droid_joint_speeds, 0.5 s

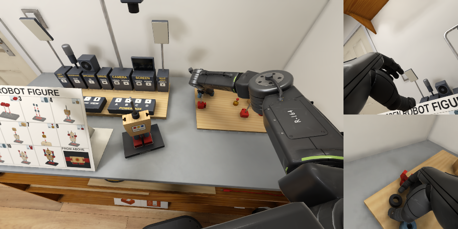R joints 88 28 -116 56 56 -66 138, 706 -326 853, 42 5 -91, 11 -99 0, 21, tips 12 16 104, 13 63 105, 6 37 62, -9 34 55, -18 33 50. L joints 142 110 -116 137 48 -39 54, 460 362 1183, 78 -19 -59, -62 -13 -77, 50, tips 13 -8 104, 17 -71 106, 3 -70 105, -11 -71 102, -23 -72 92. Torso joints 683. Base. Head -12 48. Camera 130 -16 1351, 65 -14 -74, -21 -98 0

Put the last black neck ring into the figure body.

[-0.01, -0.01, 0.00, -0.01, 0.00, 0.00, -0.01, 0.81, 0.000, 0.009, 0.000, 0.000, -0.008, -0.001, 0.000, 0.000, 0.000, 0.000, 0.000, 0.000, 0.000, 0.000, 0.000, 0.00, -0.01, -0.01, 0.00, -0.01, 0.00, 0.01, 0.38, 0.000, 0.000, 0.000, 0.000, 0.000, 0.000, 0.000, 0.000, 0.000, 0.000, 0.000, 0.000, 0.000, 0.000, 0.000, 0.000, 0.000, 0.000, 0.000, 0.00, 0.00]
